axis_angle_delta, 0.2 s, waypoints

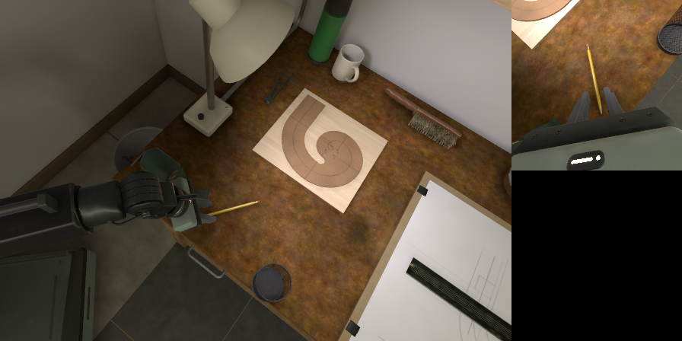R 868 126 36, 44 7 -90, 15 -99 0, 32. Camera 877 -96 809, 16 38 -91, 98 -16 10

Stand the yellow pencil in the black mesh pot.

position: 0.0 0.0 -0.1; rotation: 0.17 0.99 0.00 1.0
